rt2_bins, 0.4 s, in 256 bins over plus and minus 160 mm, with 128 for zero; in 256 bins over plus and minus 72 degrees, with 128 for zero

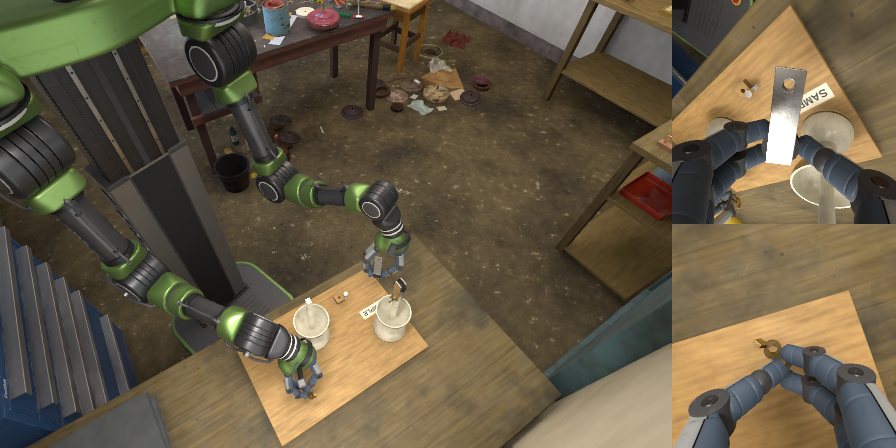R 604 -105 889, 34 -20 -92, -48 -87 1, 0, tips 0 -4 144, 12 6 147, -12 3 145. L 560 239 962, -3 -34 -94, 85 48 -21, 20, tips 0 18 144, 12 -19 146, -12 -19 146. Base. Camera 826 -237 1890, -40 45 -80, 76 65 -1

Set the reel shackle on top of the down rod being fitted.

0 114 116 148 95 106 166 255 128 128 128 128 128 128 128 128 128 118 112 196 84 128 117 245 128 128 128 128 128 128 128 128 128 128 128 128
